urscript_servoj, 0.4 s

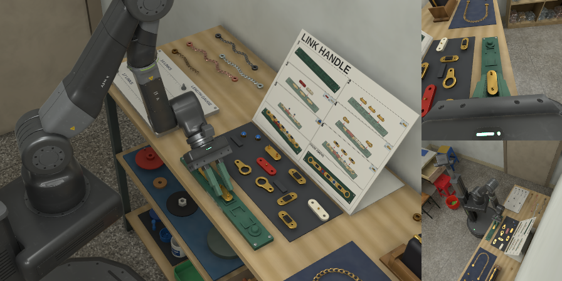R joints 26 46 123 -92 51 -14, 337 -323 886, -21 -76 -62, -96 26 0, 22. Torso joints 458. Base. Camera -397 -936 1972, 54 48 -69, 67 -74 0
servoj([0.4476, 0.7993, 2.1507, -1.6015, 0.8875, -0.2410])
rq_move(205)
set_torso([0.458])
set_base([0.000, 0.000, 0.0000])

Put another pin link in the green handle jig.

servoj([0.4485, 0.8191, 2.1487, -1.6169, 0.8883, -0.2182])
rq_move(255)
